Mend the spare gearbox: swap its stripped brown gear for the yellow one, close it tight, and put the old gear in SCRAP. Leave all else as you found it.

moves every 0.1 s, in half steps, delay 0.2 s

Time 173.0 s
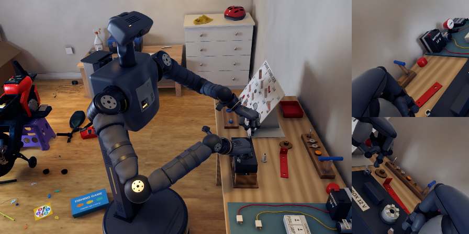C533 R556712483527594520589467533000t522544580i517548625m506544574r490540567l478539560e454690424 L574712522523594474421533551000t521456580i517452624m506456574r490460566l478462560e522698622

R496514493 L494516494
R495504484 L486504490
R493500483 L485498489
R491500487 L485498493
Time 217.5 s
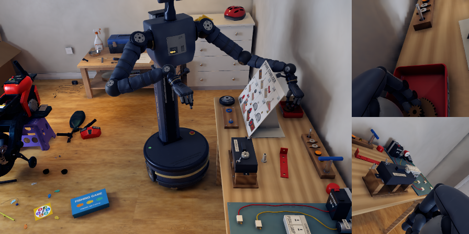C533 R505701570520594472554466423000t521544580i517547624m506544574r490540567l478539560e403684601 L656741622480597490455500590016t515476625i524445626m506446625r490457555l478458550e601695706

L500468500t500510500i500483500m500483501r500502504l501502502
L500446500t500516500i500478500m500476501r500501503l500502505
L499430502t500521500i499472500m500472500r500502507l500501504
L497416510t500514500r500501504l500501506
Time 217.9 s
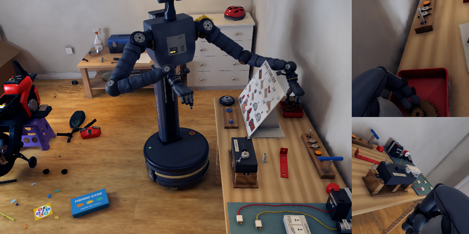C533 R505701570520594472554466423000t521544580i517547624m506544574r490540567l478539560e403684601 L656735622480597490455501590041t515485625i524430626m506430626r490458558l479460553e602694707

L494410521t500505500
L487416542t500498500r500500502l501501504e518478550
L481430561r500500502
L477448576r500500502
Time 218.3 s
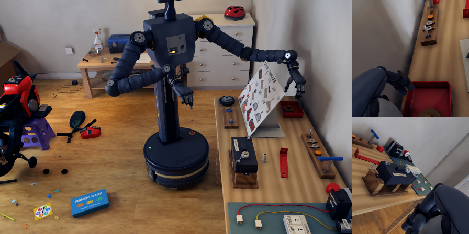C533 R505701570520594472554466423000t521544580i517547624m506544574r490540567l478539560e403684601 L655716627481598490455501589071t515497625i523411626m506411625r490459563l478461558e606689713

L474462584r500500502
L476474578
L481482563
L489492534r500500501
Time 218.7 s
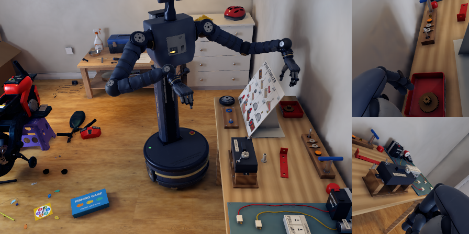C533 R505701570520594472554466423000t521544580i517547624m506544574r490540567l478539560e403684601 L650707644481598489455501589070t515496625i523411626m506411625r490459565l479461559e606687732

L496498511
hold
hold
hold
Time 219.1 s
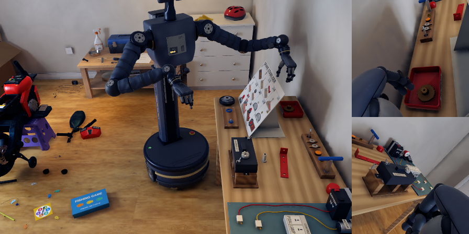C533 R505701570520594472554466423000t521544580i517547624m506544574r490540567l478539560e403684601 L648706648480597489455501590070t515496625i523411626m506411625r490459566l479461559e605687736

Rt500501507i499510503m500500504
Rt498493527i497529505m499501521r500499513l500498505
Rt496470542i500545503m498522542r499508537l500500526
Rt495447535i503542499m498555545r498544553l497525546
